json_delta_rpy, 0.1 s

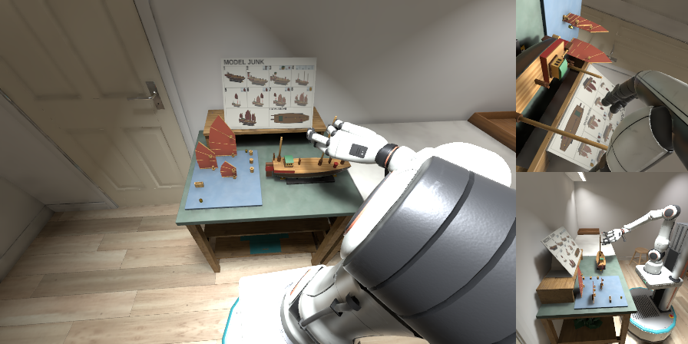R 519 -196 246, 93 -18 -31, 21 97 7, 136, tips 23 -14 176, 30 147 177, 6 144 178, -14 57 94, -31 56 85. Base. Head -8 47. Camera 19 145 648, 67 -9 -73, -14 -99 0

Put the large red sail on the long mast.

{"arm": {"index": {"index_x": -0.1, "index_y": 1.3, "index_z": 0.0}}}
